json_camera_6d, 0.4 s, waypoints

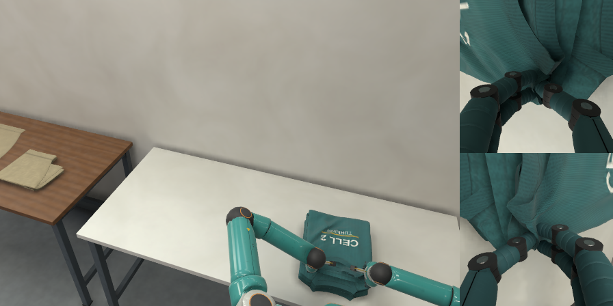R 541 480 1431, 15 33 93, 24 -93 29, 0, tips 0 -8 147, 12 7 148, -12 7 148. L 330 442 1477, 14 33 93, -24 93 -29, 0, tips 0 6 147, 12 -7 148, -12 -7 148. Base. Camera 1319, 2 -80 -60
{"right": {"position": [0.541, 0.480, 1.431], "rotation": [-0.959, -0.183, 0.216, 0.242, -0.927, 0.288], "gripper": 0.000, "thumb": [0.000, -0.008, 0.147], "index": [0.012, 0.007, 0.148], "middle": [-0.012, 0.007, 0.148]}, "left": {"position": [0.330, 0.442, 1.477], "rotation": [0.960, 0.182, -0.213, -0.240, 0.927, -0.289], "gripper": 0.000, "thumb": [0.000, 0.006, 0.147], "index": [0.012, -0.007, 0.148], "middle": [-0.012, -0.007, 0.148]}, "base": [0.000, 0.000, 0.000]}

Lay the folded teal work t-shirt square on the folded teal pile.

{"right": {"position": [0.537, 0.486, 1.422], "rotation": [-0.959, -0.183, 0.215, 0.242, -0.926, 0.290], "gripper": 0.001, "thumb": [0.000, 0.008, 0.139], "index": [0.012, -0.005, 0.142], "middle": [-0.012, -0.007, 0.142]}, "left": {"position": [0.327, 0.446, 1.469], "rotation": [0.960, 0.182, -0.212, -0.240, 0.926, -0.290], "gripper": 0.000, "thumb": [0.000, -0.012, 0.138], "index": [0.012, 0.006, 0.142], "middle": [-0.012, 0.006, 0.142]}, "base": [0.000, 0.000, 0.000]}
